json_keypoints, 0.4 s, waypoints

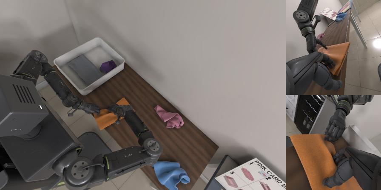R 382 3 819, 0 -1 -100, -18 98 -1, 58, tips 12 4 105, 17 75 106, 3 75 105, -11 70 102, -23 72 92. L 278 98 815, 7 -7 -100, -64 77 -10, 45, tips 13 -11 104, 17 -68 106, 3 -68 105, -11 -68 102, -23 -69 92. Base. Camera 188 -304 1828, 40 24 -89, 70 -70 13
{"right": {"points": [382.1, 4.6, 938.6, 389.4, -35.2, 819.0, 375.4, 42.1, 818.2], "thumb": [12.4, 4.0, 104.8], "index": [17.0, 75.4, 105.5], "middle": [3.0, 74.8, 105.2], "ring": [-10.6, 70.0, 102.3], "little": [-23.3, 71.9, 91.7]}, "left": {"points": [270.0, 106.6, 934.8, 257.3, 122.7, 812.2, 298.4, 73.3, 818.5], "thumb": [12.8, -11.1, 104.2], "index": [17.4, -68.3, 105.9], "middle": [3.3, -68.2, 105.4], "ring": [-10.9, -68.1, 102.4], "little": [-23.1, -69.1, 92.1]}, "base": [0.0, 0.0, 0.000]}

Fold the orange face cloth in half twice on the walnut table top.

{"right": {"points": [381.9, 4.8, 937.0, 389.1, -35.6, 817.6, 375.0, 41.8, 816.5], "thumb": [12.3, 3.7, 104.7], "index": [18.0, 75.2, 105.9], "middle": [3.2, 75.9, 105.0], "ring": [-10.6, 69.8, 102.3]}, "left": {"points": [242.4, 96.4, 927.7, 238.6, 100.3, 803.5, 284.4, 57.1, 817.5], "thumb": [13.1, -11.4, 104.1], "index": [17.3, -67.3, 104.9], "middle": [3.8, -68.1, 105.0], "ring": [-10.8, -67.4, 102.4], "little": [-23.0, -69.3, 92.1]}, "base": [0.0, -0.1, 0.000]}
